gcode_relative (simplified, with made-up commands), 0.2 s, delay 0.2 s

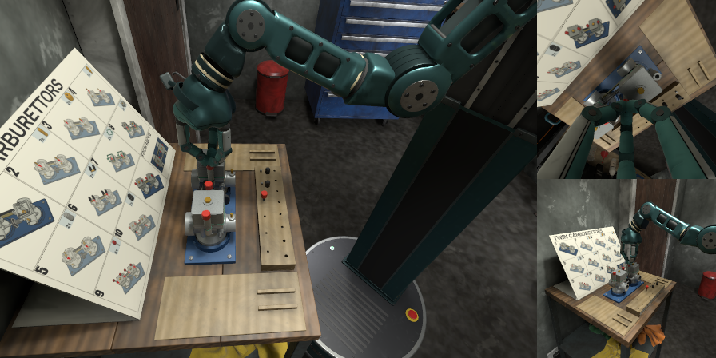R 433 -312 147, 1 0 -100, -93 37 -1, 0, tips 0 -7 153, 6 4 153, -5 3 152. Base. Camera 657 40 520, -52 -46 -72, -72 69 8

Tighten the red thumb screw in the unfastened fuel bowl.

G91 G1 X-0.1 Y0.1 Z8.5 A0.1 B0.2 C0.9 S8.2
M100 (thumb) 0.0 1.1 -1.0
M100 (index) -2.1 -1.6 -1.6
M100 (middle) 1.5 -1.0 -1.5
